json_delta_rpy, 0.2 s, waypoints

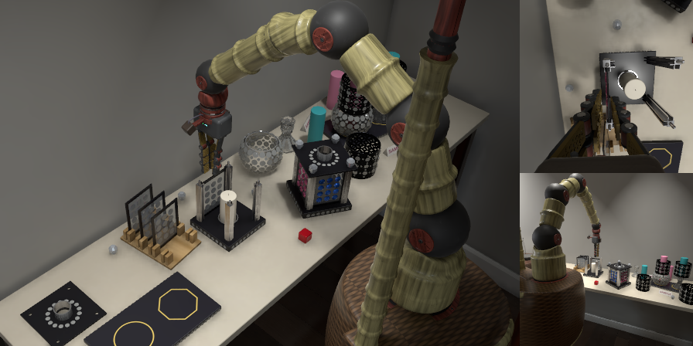R 628 191 940, 0 0 -100, -95 -30 0, 14. Base. Camera -546 820 2056, 63 -42 -65, -52 -85 5

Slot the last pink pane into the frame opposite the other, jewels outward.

{"arm": {"position": {"x": 5.1, "y": 34.9, "z": 21.3}, "rotation": {"roll": 0.0, "pitch": 0.1, "yaw": 0.0}, "grip": 0.18}, "base": {"forward": 0.6, "left": -0.1, "turn_left": 0.0}}
